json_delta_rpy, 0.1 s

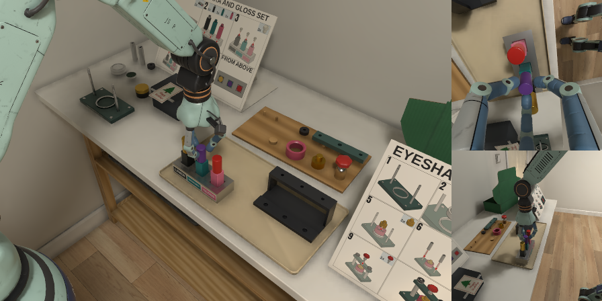R 466 56 122, 0 0 -100, -80 60 0, 27, tips 0 -21 146, 18 10 147, -19 11 147. Base. Camera 50 -519 766, 48 55 -68, 76 -65 0

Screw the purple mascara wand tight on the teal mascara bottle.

{"arm": {"rotation": {"roll": 0.0, "pitch": 0.0, "yaw": -4.1}, "grip": 0.13}}
